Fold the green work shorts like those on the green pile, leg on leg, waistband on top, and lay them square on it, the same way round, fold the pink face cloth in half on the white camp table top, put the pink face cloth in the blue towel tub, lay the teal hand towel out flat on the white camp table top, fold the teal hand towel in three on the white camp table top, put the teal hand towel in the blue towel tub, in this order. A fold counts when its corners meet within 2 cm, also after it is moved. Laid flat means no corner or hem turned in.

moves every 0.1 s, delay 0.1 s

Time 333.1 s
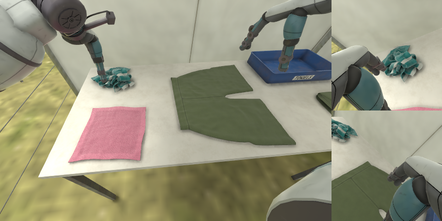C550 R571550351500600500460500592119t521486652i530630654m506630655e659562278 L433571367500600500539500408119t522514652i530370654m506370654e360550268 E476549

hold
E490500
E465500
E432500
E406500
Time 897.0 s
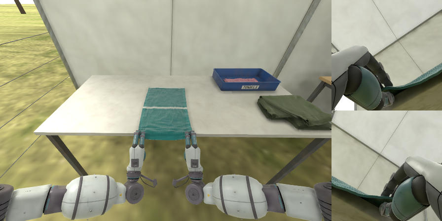C540 R525635364500500600500400500005t522547652i530572653m506572654e620608278 L465635366501500600500600500008t521456653i530428654m506426654e369608277 E500539

R500501500t500497501i500503501m500500501 Lt501500500i500499500m500499500
Rt500499501i500499500m500499500 Lt500495499i500504499m500501500
Rt500504499i500497499m500498499 Lt500500501i500502499
Rt501513496i500490497m500496498 Lt500501500i500501500m500499500
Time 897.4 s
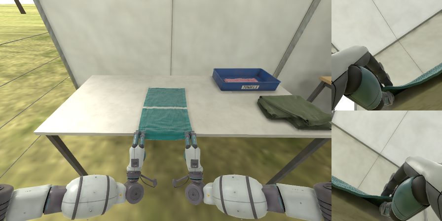C540 R525635364500500600500400500006t522545653i530572654m506571654e620608278 L465635366501500600500600500005t522453653i530429654m506426654e369608277 E500539

Rt502517494i500489496m500494498 Lt500495498i500503499m500502499
Rt502516494i500489496m500495498 Lt501487495i500508497m500504498
Rt502519492i499487495m500494497 L500501500t502479492i499513495m500508497
R500501500t502520492 Lt502479492i499513495
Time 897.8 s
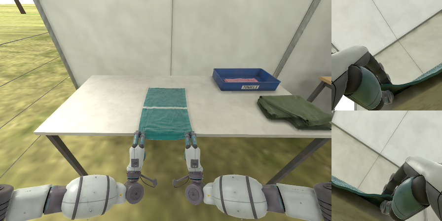C540 R525635364500500600500400500000t522549652i530569654m506569653e620608278 L465635366501500600500600500001t522451652i530431654m506429653e369608277 E500539

Ri499486495
Li500514495
hold
Rm501494498
Lm500504499
Rt503521492
hold
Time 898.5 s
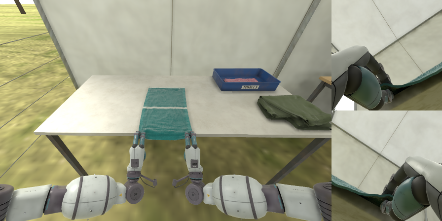C540 R525636364500500600500400500000t521549652i529569654m506568654e620608278 L465636366501500600500600500000t522450652i530430654m506432653e369608277 E500539

Lt502479492
hold
Li499515494
R500500499 L500500499
R500499495499500500500 L500499495
R500497490498500500500 L500497490498500500500m501504498e496497498
R500496486497500500500 L499496486497500500500e494496497
R501496485496501500500 L499496485497499500500e493497495
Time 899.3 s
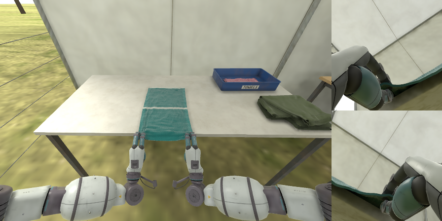C540 R525635362500501600500400501000t521549652i529569654m506568654e621608277 L465635364501501600500600499000t522450652i530430654m506432653e368607276 E500539

R501496483496501500500 L500497483497500500500e492498493
R500496482496500500500 L500496482496500500500e492497492
R500496480496500500500 L499496480496500500500e491497491
R500496479496500500500 L499496479496500500500e491498491
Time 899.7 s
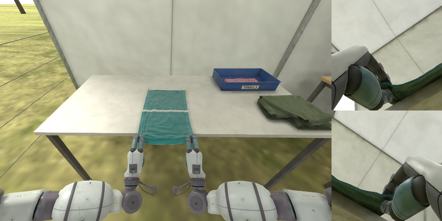C540 R525634355501507600500400507000t521549652i529569654m506568654e624607274 L465634357501507600500600493000t522450652i530430654m506432653e365606274 E500539

R500497478495500500500i500486494 L500497478495500500500e491498491
R500496478494500500500 L500496478494500500500e491497491
R500496478493500500500 L500496478493500500500e491496490
R500497478493500500500 L500497477493500500500e491497490
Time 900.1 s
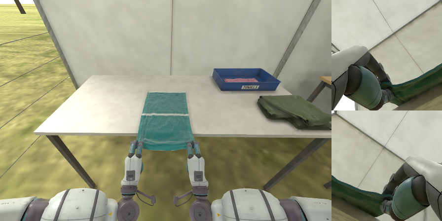C540 R525632346501515599500401515000t522549652i530569654m506568654e628606270 L464633347501515599500599485000t522450652i530430654m506432653e360604270 E500539

R500497478494500500500 L500497477493500500500e491497490
R500498477494500500500 L500498478494500500500e492498491
R500498478493500500500 L500497479494500500500e493498491
R500498479493500501500 L500498479494500500500e493498491
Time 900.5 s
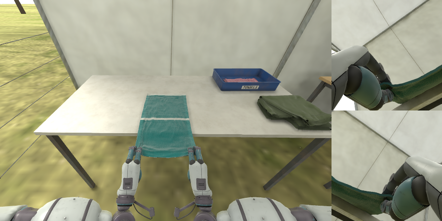C540 R525632336501525597500403525000t522549652i530569654m506568654e632605266 L464632337501525597500597475000t522450652i530431654m506432652e357603266 E500539

R500497481494500501500i499486495 L500498480494500500500e494498492
R500498481495500500500 L500498481494500500500e495499493
R500499483495500499500 L500498483494500500500e495499493
R499499484495500500500m500494497 L500499484495500500500e496499494
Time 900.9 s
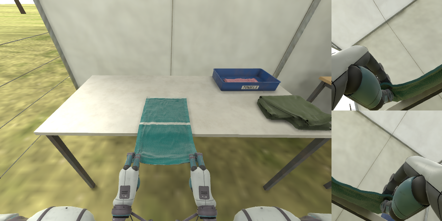C540 R525631327501534594501406534000t522549652i530568654m506568653e634604262 L464631329501534594500594466000t522450652i530431654m506432652e354603262 E500539

R499499486496500500500 L500499486496500500500
R500499488497500500500 L500499489497500500500
R500500494498500500500 L500500494498500500500
R500500498
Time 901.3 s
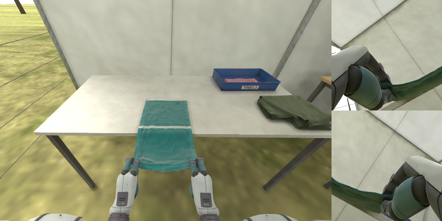C540 R524631321501540592500408540000t522549652i529568654m506567653e636604260 L464631323501540592500592460000t522450652i530431654m506432652e352602260 E500539

hold
L499500500
hold
hold
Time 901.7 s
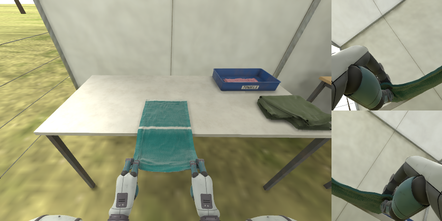C540 R524631321501541591500409541000t522549652i529568654m506567653e636605259 L464631322501540592500592460000t522450652i530431654m506432652e352602259 E500539

hold
hold
R500496504497500500500 L500496504497500500500
R500492508495500500500e503492507 L500492508495500500500
R500489511493500500500e504489508 L500489510493500500500
